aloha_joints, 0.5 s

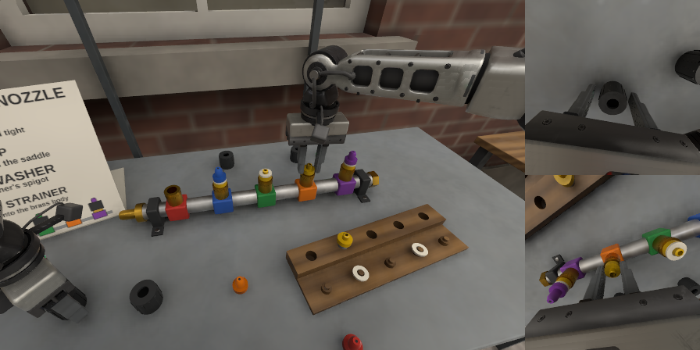R joints 100 28 -102 79 -80 84 -131, 521 -142 923, 0 0 -100, 0 100 0, 27. L joints 105 80 -122 132 -100 76 17, 302 304 841, 0 0 -100, -59 -81 0, 60. Torso joints 364. Base. Camera 124 -7 1246, 76 -6 -65, -8 -100 0
[1.831, 1.399, -2.131, 2.307, -1.746, 1.318, 0.290, 0.55, 1.737, 0.494, -1.787, 1.376, -1.400, 1.466, -2.281, 0.24, 0.364, 0.000, 0.000, 0.000]

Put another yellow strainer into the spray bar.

[1.831, 1.399, -2.131, 2.307, -1.746, 1.318, 0.290, 0.55, 1.737, 0.494, -1.787, 1.375, -1.400, 1.466, -2.281, 0.59, 0.364, 0.000, 0.000, 0.000]
